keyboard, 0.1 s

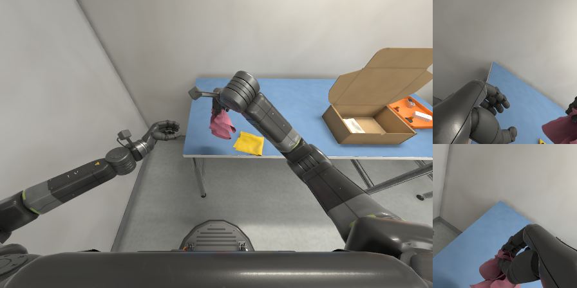R -1 372 422, -16 98 14, -9 -15 98, 0, tips 16 44 122, 20 58 126, 4 55 125, -12 49 122, -28 52 110. L -159 441 394, 91 26 33, 34 1 -94, 34, tips 15 -23 124, 21 -71 125, 4 -71 125, -12 -72 122, -28 -74 109. Base. Head 0 52. Camera 1382, 0 81 59, 100 0 0

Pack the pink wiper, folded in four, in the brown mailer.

-
